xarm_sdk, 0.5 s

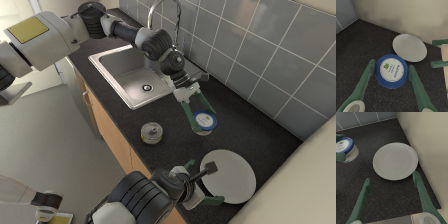R 825 130 61, 53 47 -71, 66 -75 0, 124. L 821 358 95, 63 -38 -67, -51 -86 1, 99. Camera 688 -123 637, -2 67 -74, 99 12 9
right.set_servo_cartesian([825.4, 129.7, 61.5, 180.0, -44.7, 41.5])
right.set_gripper_position(850)
left.set_servo_cartesian([821.4, 358.5, 94.5, 179.3, -47.6, -30.4])
left.set_gripper_position(680)

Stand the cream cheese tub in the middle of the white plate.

right.set_servo_cartesian([825.1, 129.5, 61.8, 180.0, -44.8, 41.5])
left.set_servo_cartesian([878.4, 259.0, 98.0, 179.5, -47.8, -28.8])
left.set_gripper_position(627)
